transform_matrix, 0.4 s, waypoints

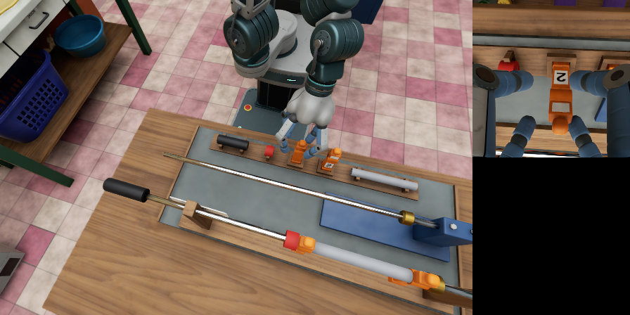R 445 171 112, 34 -4 -94, 62 76 19, 63, tips 0 -41 157, 41 0 157, 0 41 158, -41 0 158. Base. Camera 767 156 681, -37 -20 -91, -34 94 -7
matrix: -0.705 0.622 0.340 0.445 0.651 0.758 -0.037 0.171 -0.281 0.195 -0.940 0.112; gripper: 0.063; thumb: 0.000 -0.041 0.157; index: 0.041 0.000 0.157; middle: 0.000 0.041 0.158; ring: -0.041 0.000 0.158
base: 0.000 0.000 0.000

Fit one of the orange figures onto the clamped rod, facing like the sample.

matrix: -0.697 0.636 0.332 0.451 0.677 0.736 0.011 0.157 -0.237 0.232 -0.943 0.101; thumb: 0.000 -0.040 0.158; index: 0.041 0.000 0.158
